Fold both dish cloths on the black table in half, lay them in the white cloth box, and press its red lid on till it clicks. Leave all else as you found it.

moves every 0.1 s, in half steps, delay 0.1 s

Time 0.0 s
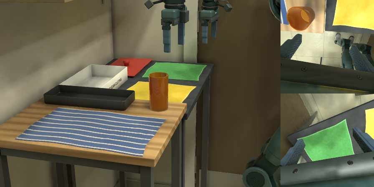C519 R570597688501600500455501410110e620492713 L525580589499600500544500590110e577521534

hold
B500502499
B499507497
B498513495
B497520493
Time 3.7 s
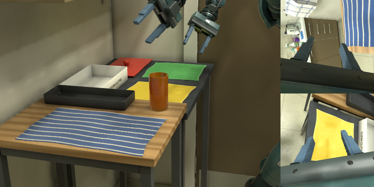C519 R546593634453571447415447505060e615504700 L500556538436554445544584532060e566512503

R480484501466544496500 L547482449513496495500e589470470
R479484507463548493490 L555494447523492492490e601482467
R481486513463550491500 L557510457535492491500
R482490519464550488500 L557524473545494491500
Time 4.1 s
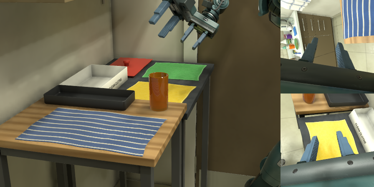C519 R541589634437559449423458547041e615506701 L510553527441564451547577544041e585508496

R485496524466550486500e500508508 L552534495552498493500
R486500528465552484500 L543540516556500494500
R490504533467552483500 L534544539560504493500
R493506537469550483500 L525542558563510495500
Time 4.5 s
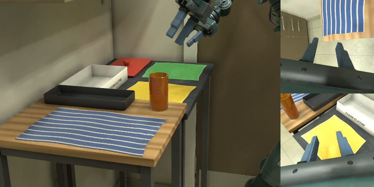C519 R538588640426555462445483582041e615507703 L521561528445581481550551570041e606513490

R497510538470552481500 L519534576565514496500
R501512539470552481500 L513526594563516495500
R506514540472550480500 L510518609560522493500
R508516541474552478500 L511510621556528492500
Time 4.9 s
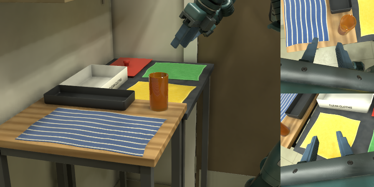C519 R538591649422559479481510598041e615507703 L525568546449582527560512579041e614524486

R514516540476552477500 L515500626549532490500e442546492
R518516539476552477500 L522494631542536488500e423542496
R519516536475552475500e504494499 L531490633534540486500e408536504
R523514534475552475500e506500507 L540490628523544486500
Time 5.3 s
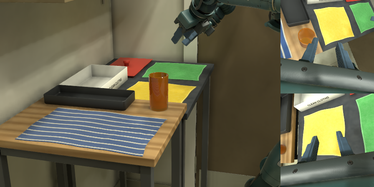C519 R541594657429570497524528593041e616504701 L529568574468569565578480560041e602533485

R526512531478552477500e506508515 L549494622511546487500
R531508527477552475500e509510520 L559498613501550487500
R534506522477552473500 L568506601489550490500
R535500518479552472500 L573514587478550495500
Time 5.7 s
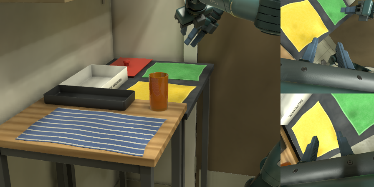C519 R547596664444583509563535570041e617506704 L541567600501566575591469527041e577539490

R536494512479552474500 L570524567467546500500
R538488505479552474500 L563532548458542504500
R537482499479550474500 L553536532451538510500e396508622
R535478493479546474500 L539540517449532517500e417496621
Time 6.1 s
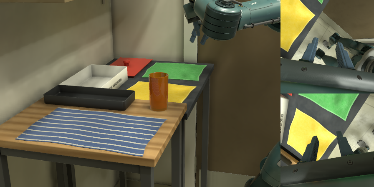C519 R555594666467593513590528533041e619504705 L556573614522584550596473503041e549545510

R534472487479542474500 L526538504448528523500e434488617
R531468484482538476500 L513534493449524529500
R526468481485534479500 L501526489456518529500
R520472483488526484500e503492497 L493518489465512525500
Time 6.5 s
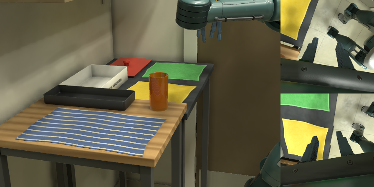C519 R562588663488599506599512500041e621504706 L560581614510599510599491491041e534543536

R513478486491518488500e503490497 L492510492474508521500
R508484492494512491500 L494506493483506514500e494480532
R505492495497506495500 L497504497492502508500e497484513
R501498498 L498502499497500503500
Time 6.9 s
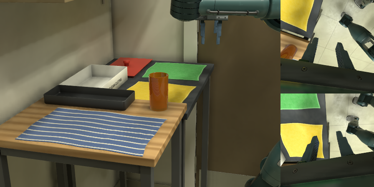C519 R565583661496600501599504487041e621502706 L559583613496600493599503486041e531539548

hold
hold
hold
L502500500e501486496
R500500500 Le504462493
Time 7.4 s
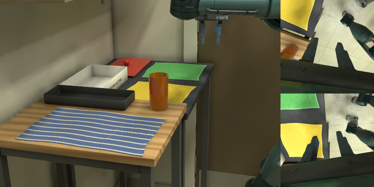C519 R565583660497600501599503487041e621502706 L559583613496600492599503486041e531538549

Le508446492
Le511442493
Le513442495
Le514446497
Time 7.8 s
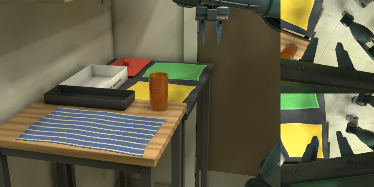C519 R565583660497600501599503487041e621503706 L559583613495600492599503486041e533528548

Le516444498
Le518444500
Le521444501
Le517458502
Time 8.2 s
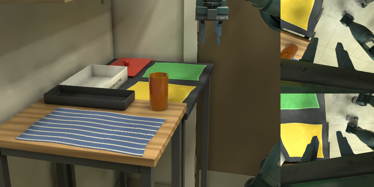C519 R565583660497600501599503487041e621503706 L559583613496600492599503486041e536516547

hold
hold
hold
B500501499
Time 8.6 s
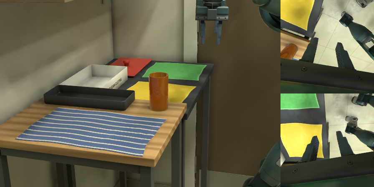C519 R565583660497600501599503487041e621503706 L559583613496600492599503486041e538510548

B501506495
B502512490
L498500499 B503518486
L498500499 B504523482
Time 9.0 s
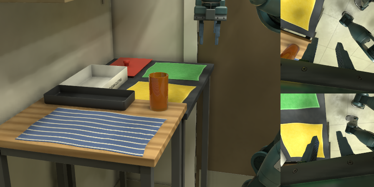C519 R564583659497600501599503485041e621503704 L557583612495600492599503484041e536510548

B505527479
B506531476
B506533474
B506535473
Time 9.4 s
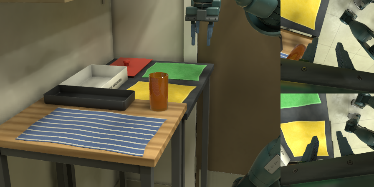C519 R559583656497600501598503478041e620503697 L549583609495600492597503477041e525511546

B506535473
B506534473
B506532475
B506529477
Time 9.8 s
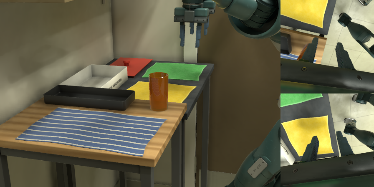C519 R553583651497600501595503470041e617503688 L539583606494600493595503469041e510511545

B505525480
B504521484
B502515488
B501509492
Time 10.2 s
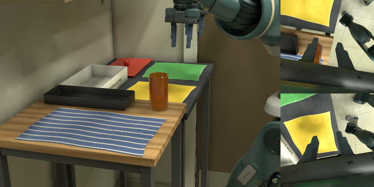C519 R549583649497600502593503465041e614503681 L532583604494600493593503464041e498511545

hold
hold
hold
hold
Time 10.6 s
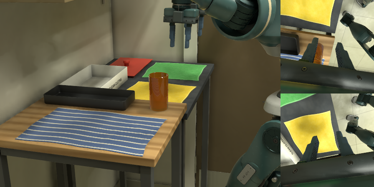C519 R549583649497600502593503464041e614503680 L531583604494600493593503463041e496511546

hold
R500502500 L500502500
R500512500e500512500 L500512500e500512500
R500524500e500526500 L500524500e500526500
R500536500e500536500 L500536500e500536500
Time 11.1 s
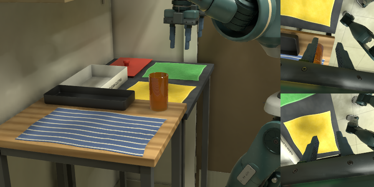C519 R549585649497600502593503464041e614504680 L531585604494600493593503463041e496511546

R500544500e498542500 L500544500e500542500
R500554500e496548501 L500554500e499548502
R500548500e498544500 L500548500e499544502
R500542500e500540500 L500540500e500540500
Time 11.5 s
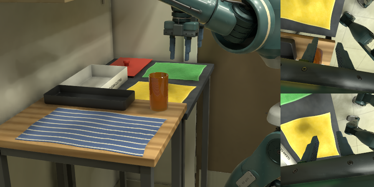C519 R549596649497600502593503464041e613513680 L531596604494600493593503463041e496521546

R500538500e500540500 L500538500e500540500
R500540500e500540500 L500540500e500540500
R500538500e500540500 L500538500e500538500
R500538500e500538500 L500538500e500538500
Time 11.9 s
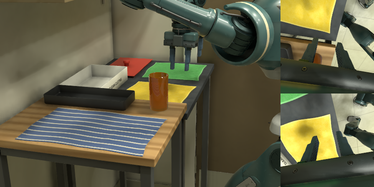C519 R549604649497600502593503464041e613522680 L531604604494600493593503463041e496530546

R500538500e500538500 L500538500e500538500
R500540500e500538500 L500540500e500540500
R500538500e500538500 L500538500e500538500
R500536500e500538500 L500536500e500538500
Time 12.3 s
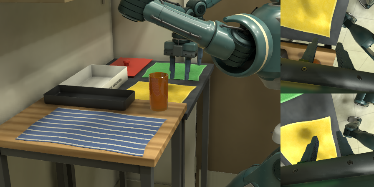C519 R549613649497600502593503464041e613530680 L531613604494600493593503463041e496538546

R500536500e502538500 L500536500e500538500
R500538500e502538500 L500538500e500538500
R500534500e502538500 L500534500e502536500
R500524500e504534499 L500526500e503532497
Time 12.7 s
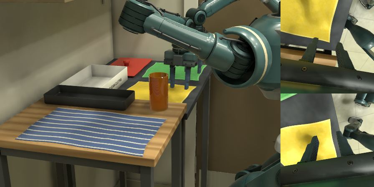C519 R549621649497600502593503464041e613539680 L531621604494600493593503463041e496547546

R500514500e504520499 L500514500e501520498
hold
R500500500
hold
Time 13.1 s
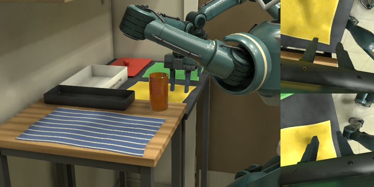C519 R549624649497600502593504464041e614543680 L531623604494600493593503463041e496551546

hold
hold
R498516499 L500512498
R495540495 L499532496
R494552493 L497542495500498500500
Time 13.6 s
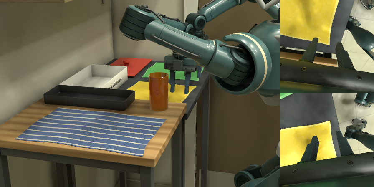C519 R548626649497600502593504464041e613544680 L531626604494600493593503463041e496552546

R496548491 L499540494
R496536493 L499532496
R497530497500498500500 L500526498
R498522500 L500518498
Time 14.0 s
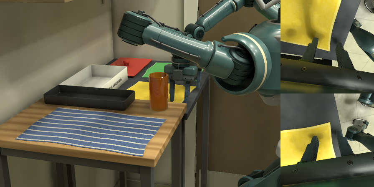C519 R547636647497600502593503464041e609549680 L531634603494600493593503464041e494556547

R500512502 L500512500
R500508502 L500506500
R500508502500500500489 L500506500500498500489
R499506502 L496504501
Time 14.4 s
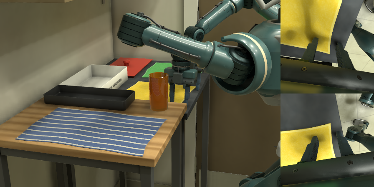C519 R547637647497600501594503465041e608550680 L531636603494600493593503464041e494557548

R493506504500500500480 L492502502500500498482
R493506504 L492504502
R497506503500500498490 L492504502500500498490
R493506504500500498490 L490504502500500500490
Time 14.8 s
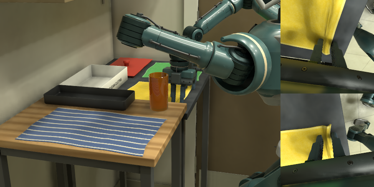C519 R545637648496600502593504465016e607550680 L529636603494600493593503464016e494557547

R495506503500500498494 L490504502498500499494
R493506504500500498495 L488506503498500499495
R491506504 L490506502
R491506504 L488506503
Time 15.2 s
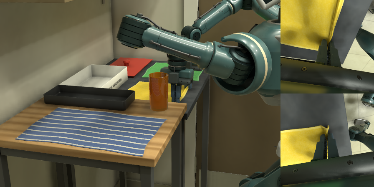C519 R544637648497600502594503465005e606551680 L527636604494600493593503464004e493558547

R493508504
R495508503500500500490
hold
hold
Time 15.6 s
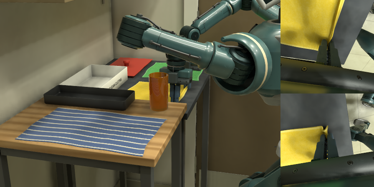C519 R543637648498600502593503464004e605552679 L527636604495600493593502464004e493558546

R497508503499500502500
hold
hold
R495506503 L494504501500500502500
R489494507 L488494503
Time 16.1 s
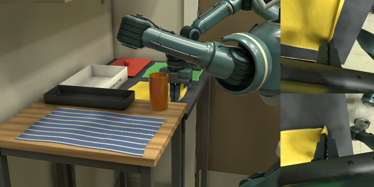C519 R543637648497600501593503464004e606552680 L527636604495600493593502464004e493558546

R483482508500500502500 L481482505
R472468511 L470466512502500501500
R461456516501500504500 L459458516
R446454522501500506500e486492485 L445456520502500501500
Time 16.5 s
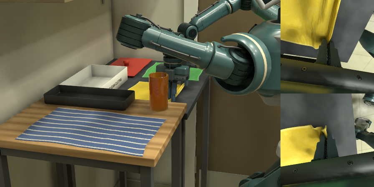C519 R539633650496600501593504464004e605552679 L523632606494600494593504464004e493557544

R434458526504500507500e476498479 L432460527505500503500
R425468529504500507500e468510477 L423470531505500503500
R419482530502500510500e461520475 L417484533505500503500
R415500533502500510500e454532474 L414502534507500502500
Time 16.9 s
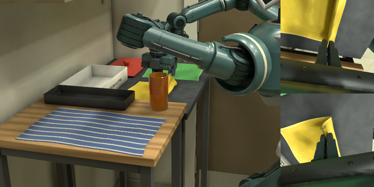C519 R526624655492600503593509464004e600552675 L509623611493600497593506464004e494556541

R421518530502500510500e452540473 L419518530507500502500
R428528526502500510500 L426528526505500503500
R436532524504500507500 L436532524505500503500
R449532521503500505500 L449532521
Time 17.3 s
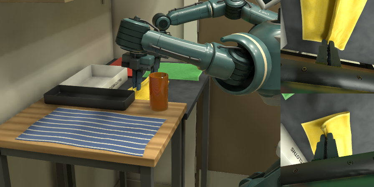C519 R508627662485599504592515465004e590560669 L491626618492600501593508465004e493560543

R461530516501500506500 L461532516503500503500e498510515
R472524511 L474524511
R483516508 L483514506502500501500
R493508504502500501500 L490506502
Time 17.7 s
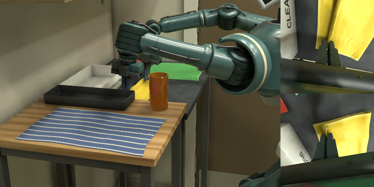C519 R499633665482598505592518465004e584569664 L482632622490599503593510465004e492563546

hold
L500500500500500502500
hold
hold
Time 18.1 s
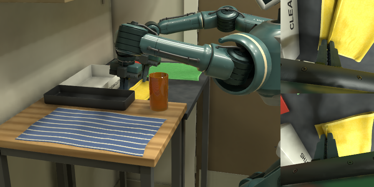C519 R498634666482598506592519465004e583570663 L481633622490599504593511465004e492564546

R498500500500500500510
R498500500500500500503
R500500500500500502504 L500500500500500500507
R496500501 L496500501
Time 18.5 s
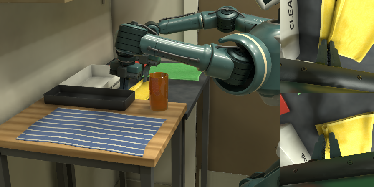C519 R498634666482598506592519465007e583570663 L481633622490599504593511465004e492564546

R490500502501500504504 L491500504500500500508
R479500505502500508500 L480502509
R470496512503500512503 L470498512500500500504
R470486512503500512500 L470488512
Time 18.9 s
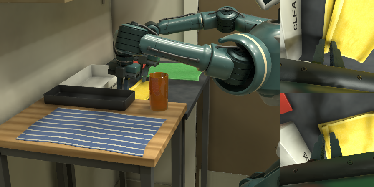C519 R496633667478597507591523465013e582571662 L478633623490599504593511465013e492564547

R478474512502500510507 L478474512500500500507
R497460513 L497462513
R519456518502500500504e518462516 L519456518500500500503
R545468532503500495500 L547466532e511474526
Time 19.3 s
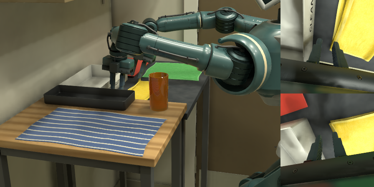C519 R491628669472596508589529466023e582570661 L474628626490599504593511465024e492563550

R567484547502500493500 L569482545500498498500e512478540
R580494558502500491500 L582492556e515484554
R583500562501498489503 L587500559500498498503e517490562
R586504563503498489500 L589502560500498498500e521492567
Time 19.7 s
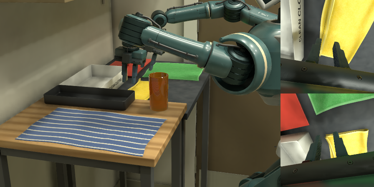C519 R505623679476597510590526466028e593561672 L488623635491600503593510466027e495559558

R588502565503500489500 L590502562499498496500e525494570
R588504563501500489500 L590500562e532492570
R586502565501498489504 L590500562500498498504
R586502563504498491500 L590500562500498498500
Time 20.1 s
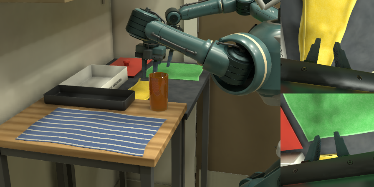C519 R524624693484598512593519467031e607557683 L508623648493600502594508467030e500557573

R586502563504500491500 L589502560
R586504563503500489500e560494524 L587500561501498498500e550502568
R586504565503498489504e559492521 L590500562499498496504e558502566
R586502563503498489500e558496519 L587500561500498498500e562508567
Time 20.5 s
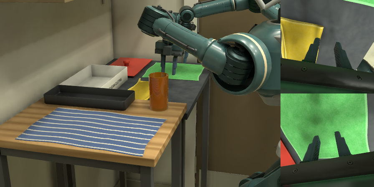C519 R543625707491599514594514469035e622556690 L528623662494600502595506468034e510557589

R586502563503500489500e558500517 L587502561500498498500e565512564
R581502560502500491500e558512519 L585500559e568514559
R575502556502500491500e554520518 L577500555501498498500e568516551
R558502541502500493500 L560500541
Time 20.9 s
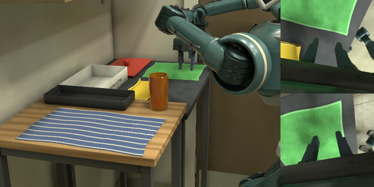C519 R562625721498599516595507470039e635556694 L547623675496600501595504470038e525560604

R535500526501500496500 L539500525501500498503
R515498513 L517500512
R505500505501500498500 L503502505500500500500
hold
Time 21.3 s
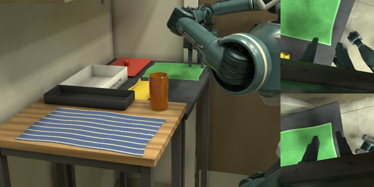C519 R571625727501599517595504470039e641559696 L557624681497600501595503470041e534562610

hold
hold
hold
R498512499498498500500 L500510498
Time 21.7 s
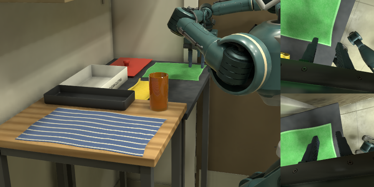C519 R571625727502598518595504470039e641558696 L556624681497600501595503470041e534563610

R497530495494498501500 L503530495
R496542493494498501500 L504546493500498500500
R496542491494498501500 L505544495
R496536493494498501500 L503538495500498502500
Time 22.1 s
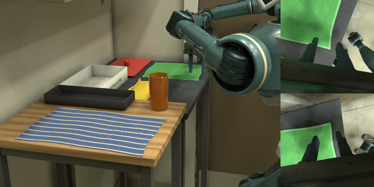C519 R570632726501599514596504471039e640561697 L557631680497600501596503471041e533565610

R500530498 L500530498
R500522500 L500522500
R500512500 L500512500
R500508500 L500508500
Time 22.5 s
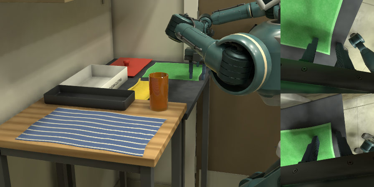C519 R570637725500599512596503472038e640565698 L557636680496600501596504472041e532568610

hold
R498510500500500500492 L498508500500500498489
R494508501 L494506501
R488508503500500500486 L490506502500500500482
R487508505 L492506502
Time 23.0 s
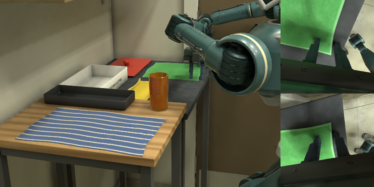C519 R569637725500599512596503472030e639565698 L556636680496600502596504472030e532568610

R488506503500500500490 L494506501498502499490
R486506503500500500490 L492506502498502499490
R490508502500500498494 L494508501500500498494
R488508503 L492508502500500498495
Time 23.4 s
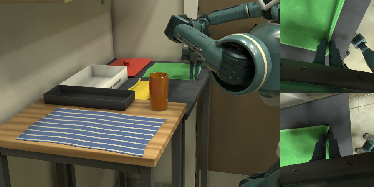C519 R567637726500599513596503472009e637565697 L554636681496600502596505471009e531569610

R490508502 L492508502
hold
hold
hold
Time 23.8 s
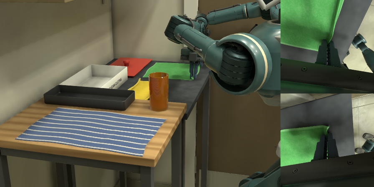C519 R566637726501599513596503472004e635566697 L553636681497600502596504471004e531569610

R491496504502500501500 L489496505500500500490
R483484506505500503500 L479482507502500501500
R471468509508500506500 L469466510505498503500
R460456512511500510500 L461456510507498504500
